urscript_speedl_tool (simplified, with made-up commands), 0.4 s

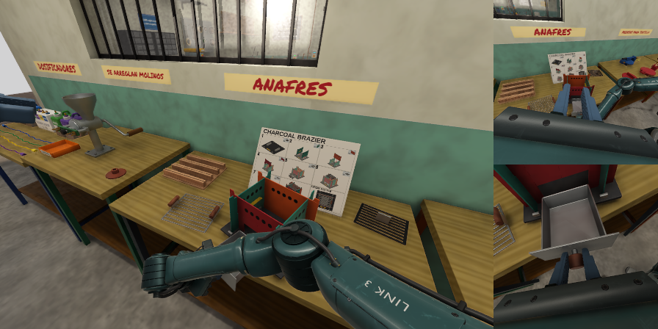R -96 567 334, 42 78 47, 74 2 -68, 25. L -302 75 266, 73 32 60, 59 13 -79, 22. Base. Camera 636, 0 52 86, 100 0 0

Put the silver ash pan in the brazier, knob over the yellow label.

right: speedl(in_tool([0.020, 0.004, 0.065, 0.01, 0.29, -0.01]), a=5)
right: rq_move(255)
left: speedl(in_tool([0.000, 0.000, 0.000, 0.00, 0.00, 0.00]), a=5)
left: rq_move(204)
set_base([0.000, 0.000, 0.000])
